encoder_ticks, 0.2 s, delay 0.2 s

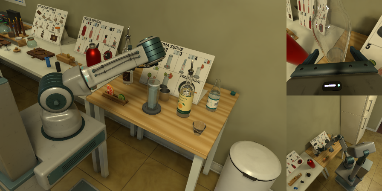R joints 37 70 59 107 -4 -17 117, 696 173 141, 66 59 -47, 66 -75 -1, 105. Torso joints 598. Base. Camera -302 -602 774, 69 44 -57, 57 -82 4
2471,2850,2718,3263,2004,1854,3374,105,598,0,0,2048

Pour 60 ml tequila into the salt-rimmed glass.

2458,2857,2714,3245,2007,1856,3372,105,598,0,0,2048
